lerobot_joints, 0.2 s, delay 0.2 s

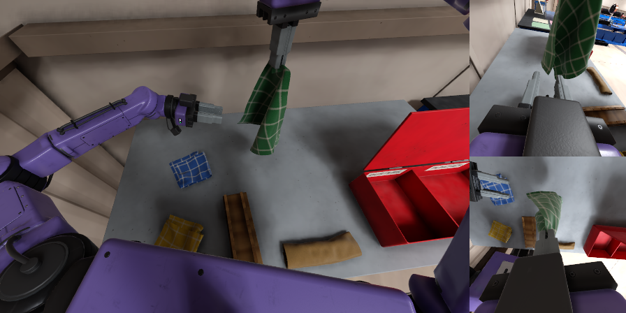R joints 143 3 59 57 12 -128 58, 498 -24 423, 0 0 -100, 53 -85 0, 2. L joints 72 69 106 108 -11 -52 -62, 510 122 239, 15 -97 -21, -99 -15 0, 30. Torso joints 748. Base. Head 9 56. Camera 121 11 602, 55 8 -83, 15 -99 0
{"right_j1.pos": 143.1, "right_j2.pos": 3.2, "right_j3.pos": 58.9, "right_j4.pos": 56.8, "right_j5.pos": 12.3, "right_j6.pos": -127.9, "right_j7.pos": 57.9, "right_grip.pos": 3, "left_j1.pos": 72.3, "left_j2.pos": 69.0, "left_j3.pos": 105.6, "left_j4.pos": 108.1, "left_j5.pos": -11.3, "left_j6.pos": -52.0, "left_j7.pos": -62.2, "left_grip.pos": 31, "t1.pos": 748.2, "forward.pos": 0.0, "left.pos": 0.0, "turn_left.pos": 0.0, "pan.pos": 8.7, "tilt.pos": 56.1}

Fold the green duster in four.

{"right_j1.pos": 145.4, "right_j2.pos": 1.9, "right_j3.pos": 54.4, "right_j4.pos": 56.9, "right_j5.pos": 15.4, "right_j6.pos": -126.1, "right_j7.pos": 68.1, "right_grip.pos": 2, "left_j1.pos": 72.8, "left_j2.pos": 70.0, "left_j3.pos": 105.6, "left_j4.pos": 109.7, "left_j5.pos": -12.6, "left_j6.pos": -48.5, "left_j7.pos": -61.8, "left_grip.pos": 31, "t1.pos": 748.2, "forward.pos": 0.0, "left.pos": 0.0, "turn_left.pos": 0.0, "pan.pos": 8.7, "tilt.pos": 55.9}
